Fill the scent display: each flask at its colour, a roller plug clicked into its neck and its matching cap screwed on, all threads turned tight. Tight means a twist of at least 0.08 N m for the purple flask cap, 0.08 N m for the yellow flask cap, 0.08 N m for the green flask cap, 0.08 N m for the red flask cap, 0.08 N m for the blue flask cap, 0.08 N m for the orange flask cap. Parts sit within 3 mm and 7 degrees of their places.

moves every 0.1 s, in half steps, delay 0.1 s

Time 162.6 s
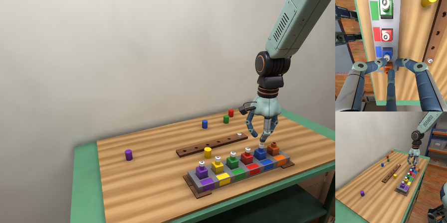C524 R580594412500600500518500598025t500479646i517510646m483510646e585468356

R491496606t500499500
R490512601
R491526600
R494552582502500499500
R496574561
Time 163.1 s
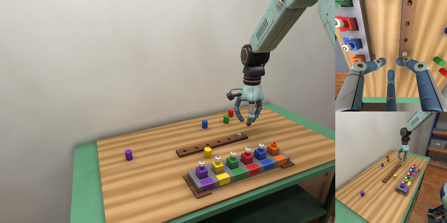C524 R578597440500600499518501598027t500478646i518511646m481511647e584482374

R496574534
R498558514
R499532502
hold
R501502498
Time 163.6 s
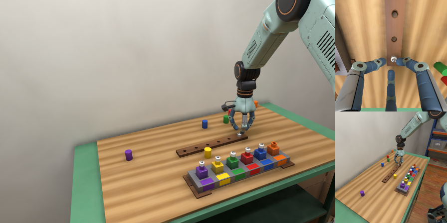C524 R577611447500600500518500598027t500478646i518511646m481511647e583491382

hold
R499502502
R496504507
R495508511
R496514507
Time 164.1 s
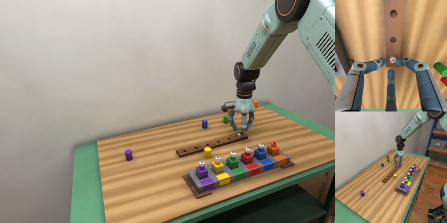C524 R577612448500600500518500598027t500478646i518511646m481511647e582492383

R497516503
R500518500
R500518500
R500514500
R500510500
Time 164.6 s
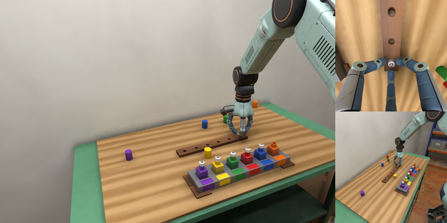C524 R576617448500600500518500598027t500478646i518511646m481511647e582495385

hold
hold
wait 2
R500498500
hold
hold
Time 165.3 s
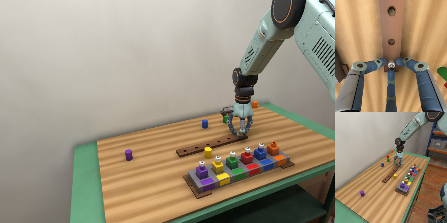C524 R577617448500600500518500598027t500478646i518511646m481511647e582495385

hold
Rt500505500i496497500m504498500
hold
Rm504498500
Rt500505500i496498500m505497500
Rt500505500i496498500
Ri496498500m505497500
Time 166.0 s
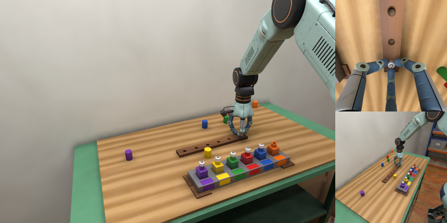C524 R577617448500600500518500598016t500485647i514508647m486508647e582495385

Rt500501499i499499499m502499499
Rt500504498i495497497m506497497
Rt500507496i491494494m510494494
Ri490494494
Ri491495495
